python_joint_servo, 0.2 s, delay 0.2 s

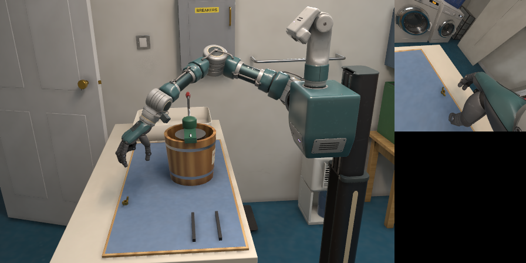R joints 112 25 -121 85 88 -41 40, 661 -19 165, 1 -1 -100, 91 41 0, 66, tips 15 6 124, 24 87 125, 6 88 125, -10 41 66, -22 39 60. Torso joints 660. Base. Camera 482 1147 729, -3 -93 -37, -100 5 -3
arm.servo_j([1.961, 0.440, -2.112, 1.475, 1.534, -0.718, 0.704])
arm.gripper.move(0.066)
arm.move_thumb(0.015, 0.006, 0.124)
arm.move_index(0.024, 0.087, 0.125)
arm.move_middle(0.006, 0.088, 0.125)
arm.move_ring(-0.010, 0.041, 0.066)
arm.move_little(-0.022, 0.039, 0.060)
torso.move(0.660)
base.move(0.000, 0.000, 0.000)

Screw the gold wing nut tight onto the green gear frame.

arm.servo_j([1.893, 0.276, -2.173, 1.356, 1.354, -0.794, 1.159])
arm.move_index(0.024, 0.088, 0.125)
arm.move_ring(-0.010, 0.041, 0.065)
arm.move_little(-0.021, 0.039, 0.060)
